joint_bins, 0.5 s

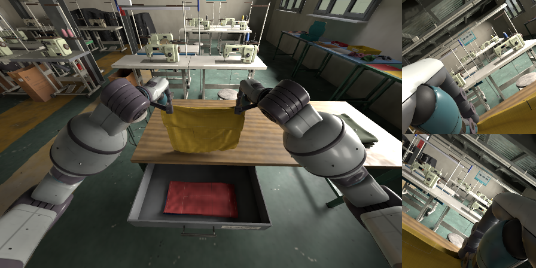R joints 58 42 -31 135 17 -86 47, 678 -169 1157, 49 2 -87, 87 3 49, 0, tips 19 47 153, 30 59 154, 4 60 154. L joints 58 38 -30 134 16 -85 43, 684 145 1162, 51 -4 -86, -86 8 -51, 0, tips 20 -48 153, 30 -60 154, 4 -58 153. Torso joints 501. Base. Head 0 45. Camera 182 0 1472, 71 0 -71, 0 -100 0

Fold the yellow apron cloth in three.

125 122 124 103 119 153 124 0 128 128 128 128 128 128 128 128 128 130 121 124 103 123 147 121 0 128 128 128 128 128 128 128 128 128 128 128 128 128 128 128
